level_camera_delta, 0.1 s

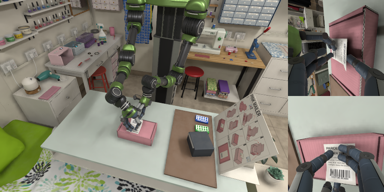R -49 762 634, 19 96 -19, -93 24 29, 9, tips 0 -14 145, 12 14 147, -12 10 146. L -28 740 696, -40 57 -72, 28 82 49, 45, tips 0 32 145, 12 -30 147, -12 -30 147. Base. Camera 1156, 1 63 78, 100 -2 0

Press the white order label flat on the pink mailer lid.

R500508501500500500509t500500500i500503501m500516506 L501499502501500500498t500498499i500500500m500500500 B500500500
